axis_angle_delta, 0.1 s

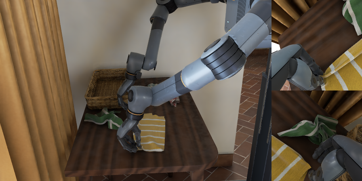R 548 -119 56, -36 0 -93, 93 2 -36, 30, tips 16 24 123, 26 70 125, 6 69 125, -15 70 121. L 541 160 22, -37 0 -93, -93 1 37, 0, tips 16 -32 123, 23 -46 123, 6 -46 124, -13 -48 121. Base. Camera 538 1063 648, -1 -92 -40, -100 3 -4

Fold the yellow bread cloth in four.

right position: -0.3 0.1 0.6; rotation: 0.25 -0.25 0.93 7.0; gripper: 3.0; thumb: 0.0 0.0 0.0; index: 0.0 0.1 0.0; middle: 0.0 0.0 0.0; ring: 0.0 0.0 0.0
left thumb: 0.3 -1.9 -0.6; index: -0.1 1.0 -0.4; middle: 0.0 0.4 -0.3; ring: 0.0 0.0 0.0
base: 0.0 0.0 0.0
